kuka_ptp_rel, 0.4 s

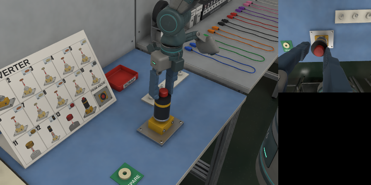R joints 9 36 120 0 24 -152, 489 -71 172, 0 0 -100, -60 -80 0, 44. Torso joints 337. Base. Camera 334 632 748, 26 -73 -64, -94 -34 1

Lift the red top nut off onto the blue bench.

PTP_REL {A1 -1.43, A2 -0.53, A3 1.45, A4 -0.34, A5 -0.99, A6 49.09}
